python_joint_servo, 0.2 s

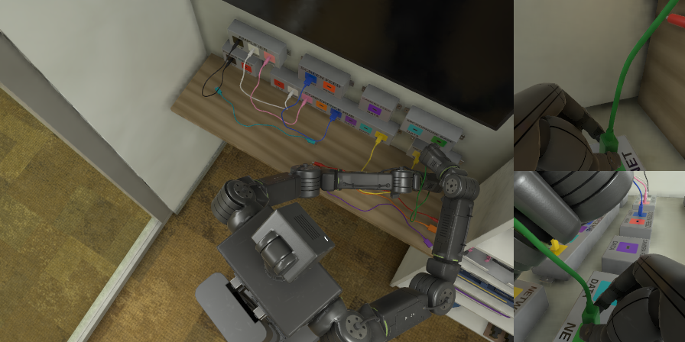R joints 57 18 -44 75 77 -58 -94, 656 -3 1144, 70 26 -67, -34 94 1, 4, tips 13 28 105, 13 51 106, 5 38 55, -8 35 49, -18 35 44. L joints 45 -1 -51 61 9 -38 -35, 674 -57 993, 71 24 -66, -32 95 1, 4, tips 14 -28 105, 13 -51 106, 6 -37 54, -9 -36 48, -18 -34 44. Torso joints 879. Base. Camera -22 -137 2504, 16 30 -94, 77 -63 -7
right.servo_j([0.995, 0.317, -0.773, 1.315, 1.348, -1.018, -1.636])
right.gripper.move(0.004)
right.move_thumb(0.013, 0.028, 0.105)
right.move_index(0.013, 0.051, 0.106)
right.move_middle(0.005, 0.038, 0.055)
right.move_ring(-0.008, 0.035, 0.049)
right.move_little(-0.018, 0.035, 0.044)
left.servo_j([0.782, -0.013, -0.890, 1.059, 0.165, -0.665, -0.605])
left.gripper.move(0.004)
left.move_thumb(0.014, -0.028, 0.105)
left.move_index(0.013, -0.051, 0.106)
left.move_middle(0.006, -0.037, 0.054)
left.move_ring(-0.009, -0.036, 0.048)
left.move_little(-0.018, -0.034, 0.044)
torso.move(0.879)
base.move(0.000, 0.000, 0.000)

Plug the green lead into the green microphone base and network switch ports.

right.servo_j([1.028, 0.289, -0.779, 1.247, 1.363, -1.044, -1.652])
right.gripper.move(0.000)
right.move_thumb(0.014, 0.036, 0.102)
right.move_index(0.014, 0.043, 0.104)
right.move_ring(-0.008, 0.035, 0.048)
right.move_little(-0.018, 0.034, 0.043)
left.servo_j([0.807, -0.015, -0.889, 1.022, 0.222, -0.653, -0.630])
left.gripper.move(0.000)
left.move_thumb(0.013, -0.036, 0.103)
left.move_index(0.014, -0.043, 0.104)
left.move_middle(0.005, -0.037, 0.054)
left.move_ring(-0.009, -0.035, 0.049)
left.move_little(-0.018, -0.034, 0.045)
